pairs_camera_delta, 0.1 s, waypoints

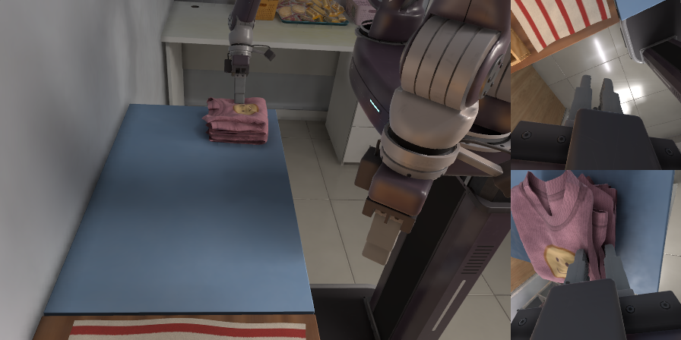R -48 -207 1174, -3 99 12, -8 -12 99, 24. L 146 88 467, -7 79 61, 52 -49 70, 15. Base. Camera 1391, 7 -79 -60

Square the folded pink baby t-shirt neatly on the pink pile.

R: position x=+0 y=-14 z=+6 rotation rx=+0.2 ry=+0.0 rz=+0.0 | L: position x=+0 y=+0 z=+0 rotation rx=+0.2 ry=+0.4 rz=+0.4 | base forward=+0 left=+0 turn_left=+0.0
